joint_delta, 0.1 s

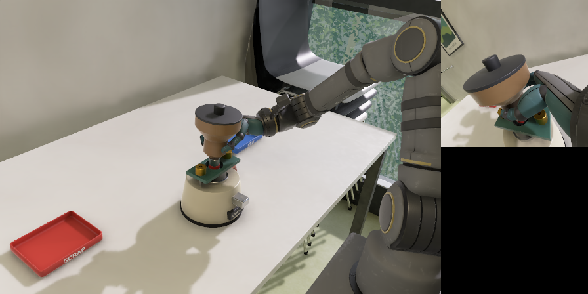R joints 61 25 32 117 76 63 -58, 472 -7 908, 1 94 -34, 100 -1 0, 41, tips 11 12 104, 20 65 105, 5 67 105. Torso joints 422. Base. Camera 27 594 1334, 50 -71 -50, -79 -61 6

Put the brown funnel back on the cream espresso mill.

R499498499501497496500486t502523495i499489498m499489498 B500500500
